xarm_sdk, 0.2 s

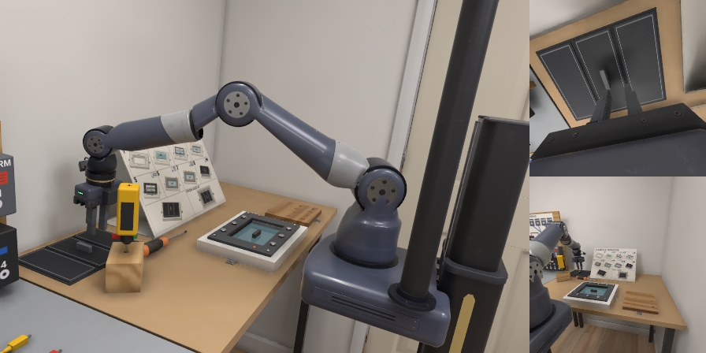R 686 226 67, 8 0 -100, 1 -100 0, 26. Base. Camera -28 899 481, 37 -90 -25, -91 -40 11
arm.set_servo_cartesian([686.5, 225.8, 67.1, 179.9, -4.7, 0.7])
arm.set_gripper_position(201)
base.move(0.0, 0.0, 0.0)

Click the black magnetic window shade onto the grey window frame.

arm.set_servo_cartesian([700.3, 247.2, 56.8, 180.3, -5.7, 0.7])
